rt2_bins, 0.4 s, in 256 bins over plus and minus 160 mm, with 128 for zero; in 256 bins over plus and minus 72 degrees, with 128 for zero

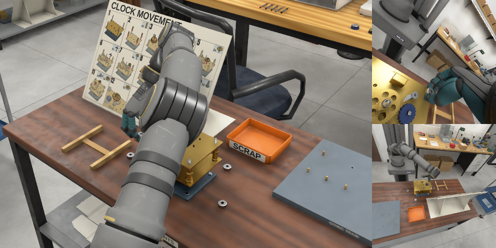R 413 289 120, 1 0 -100, -96 28 -1, 11, tips 14 26 104, 20 50 105, 5 50 105. Base. Camera -143 -296 702, 63 52 -57, 63 -78 -1

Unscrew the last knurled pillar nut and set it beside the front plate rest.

0 128 128 128 128 128 61 195 128 123 129 128 132 128 128 132 128 128 128 128
